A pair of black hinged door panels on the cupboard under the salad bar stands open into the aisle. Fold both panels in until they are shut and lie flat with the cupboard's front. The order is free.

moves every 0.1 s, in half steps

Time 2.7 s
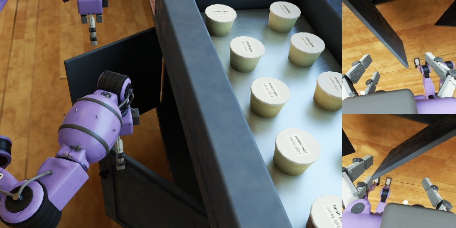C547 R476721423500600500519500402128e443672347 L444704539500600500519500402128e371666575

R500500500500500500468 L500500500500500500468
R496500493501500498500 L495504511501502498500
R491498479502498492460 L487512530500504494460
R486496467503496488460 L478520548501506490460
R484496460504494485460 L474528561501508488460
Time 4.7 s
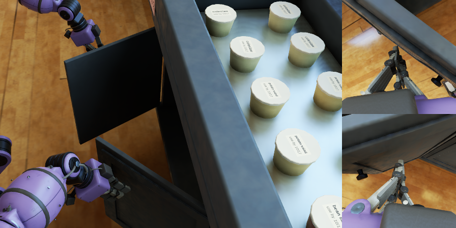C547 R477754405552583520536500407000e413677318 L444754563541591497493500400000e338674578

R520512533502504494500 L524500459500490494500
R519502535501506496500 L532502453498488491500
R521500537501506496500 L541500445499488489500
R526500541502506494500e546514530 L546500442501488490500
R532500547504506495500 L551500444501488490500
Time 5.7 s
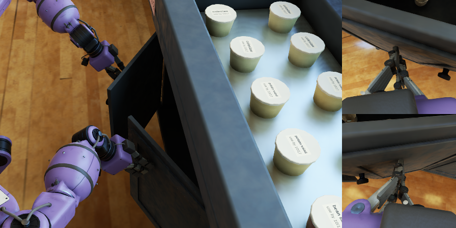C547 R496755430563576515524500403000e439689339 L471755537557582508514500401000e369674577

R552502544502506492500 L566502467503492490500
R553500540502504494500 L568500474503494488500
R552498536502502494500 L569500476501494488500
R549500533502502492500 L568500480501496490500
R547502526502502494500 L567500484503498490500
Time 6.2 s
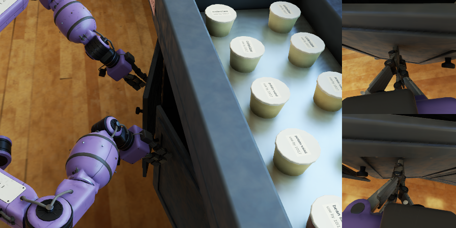C547 R510755440567572514520500402000e447695350 L490755530563576513520500402000e388676571

R544502521502502494500 L561502490502498492500
R541500518502502494500e513504527 L555500495502498492500e539506480
R537500517 L549500497502498492500e535504481
R534498514501500496500 L542500497502498492500e527506485
R528500510499500496500 L535500500e520506489
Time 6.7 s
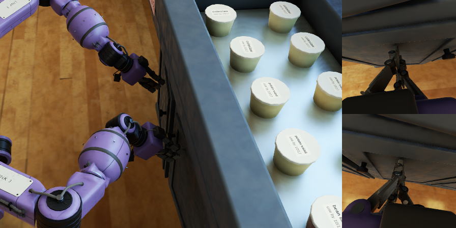C547 R521755445570570514519500402000e451696357 L504756529568572516522500402000e399679565

R523500507501500496500 L530500502501500496500e515508492
R519500505 L524500503499500496500e513502491
R515500504501500498500 L518500501501500496500e510500493
R510500503 L512498501e505502497
hold
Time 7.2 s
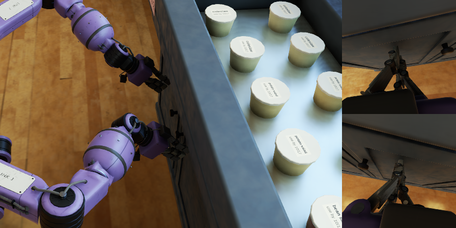C547 R525756446571569514519500402000e452697360 L509756529570570516522500402000e402680563

hold
hold
hold
L500502500
hold
hold
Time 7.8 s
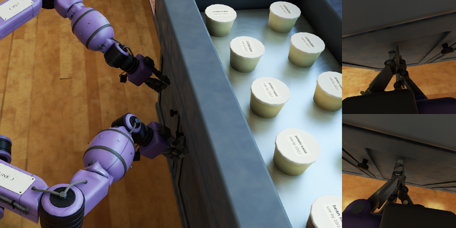C547 R525755446572568514519500402000e452697360 L509755529570570516522500402000e402680563

R478494496500500500540 L478494496500500500540
R455488491500500500540 L455488491500500500540
R433482487500500500540 L435480488498500499540
R419480485500500500540e483484464 L419480483500500500540
R409478483500500500540e483480466 L409478483500500500540
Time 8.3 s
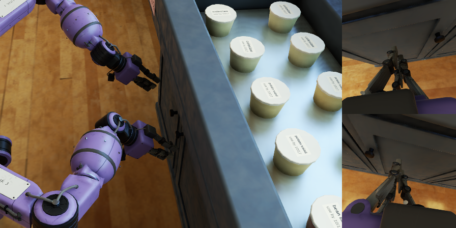C547 R512752443572568514519500402009e449695354 L496752526570570516522500402006e393678568

R407476482500500500540e483482470 L407476482500500500540
R416478482499502502540e486486475 L415480484500500500540
R427482486499502502540e490490485 L427482486499500502540
R448488492498500499540e494492490 L448488492499500502540
R468492495498500499540 L468492495500500500540
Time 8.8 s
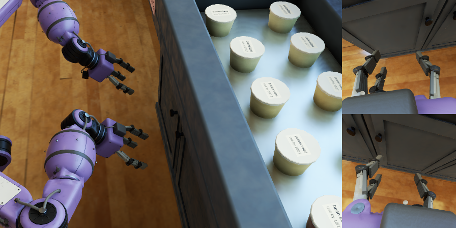C547 R490747439572568514519500402100e445692347 L474746522570570516522500402101e380675574

R487496496499500502527 L486498498500500500528
hold
R500500500
hold
hold
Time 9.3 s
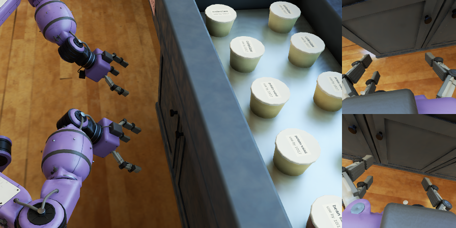C547 R489746439572568514519500402127e445691347 L472746522570570516522500402128e379675574

hold
hold
hold
hold
hold
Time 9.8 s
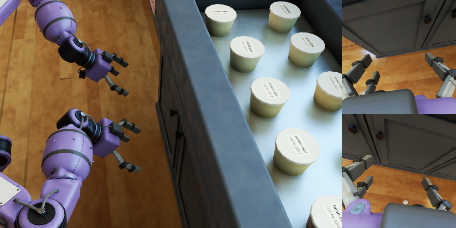C547 R489746439572568514519500402127e445691347 L472746522570570516522500402128e379675574

hold
hold
hold
hold
hold
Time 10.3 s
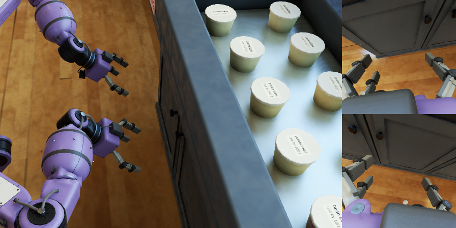C547 R489746439572568514519500402127e445691347 L472746522570570516522500402128e379675574

done
